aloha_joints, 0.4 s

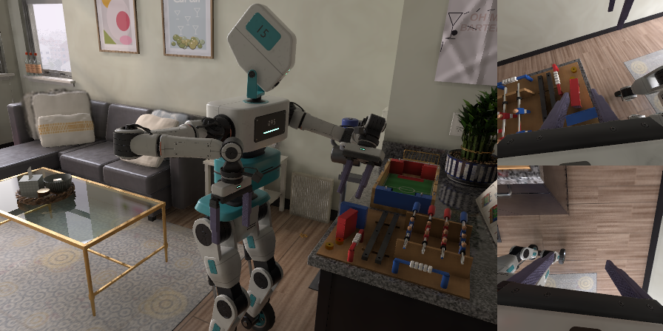R joints 51 99 -48 133 -84 89 -144, 287 -389 78, 0 0 -100, 0 -100 0, 128. L joints 71 22 -54 89 -91 87 -30, 496 -23 145, -1 -58 -82, -100 1 0, 54. Torso joints 386. Base. Camera 955 -1165 655, -58 74 -34, 78 62 2
[1.247, 0.381, -0.948, 1.545, -1.590, 1.510, -0.532, 0.42, 0.885, 1.723, -0.832, 2.320, -1.462, 1.550, -2.509, 1.00, 0.386, 0.000, 0.000, 0.000]

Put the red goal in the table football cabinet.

[1.271, 0.274, -1.014, 1.386, -1.640, 1.501, -0.592, 0.42, 0.885, 1.725, -0.833, 2.319, -1.460, 1.546, -2.512, 1.00, 0.386, 0.000, 0.000, 0.000]
